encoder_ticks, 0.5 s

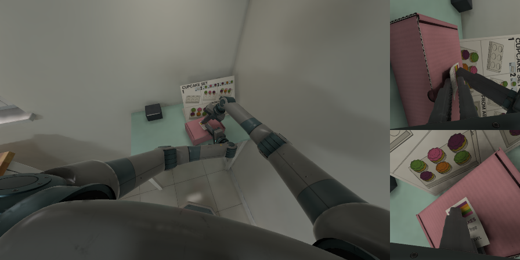R joints 52 4 -58 52 66 -64 -139, 717 74 96, 8 50 -86, -13 -85 -50, 0. L joints 36 -2 -77 66 -31 -98 14, 667 36 100, 75 54 -37, 31 22 93, 12. Torso joints 931. Base. Head 11 54. Camera 126 13 826, 57 12 -82, 20 -98 0
2635,2095,1392,2636,2797,1324,466,0,2456,2022,1173,2801,1693,937,2211,12,931,0,0,2048,2179,2668

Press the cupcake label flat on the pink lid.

2635,2090,1391,2622,2797,1328,459,0,2446,2013,1168,2815,1686,914,2206,12,930,0,0,2048,2177,2668
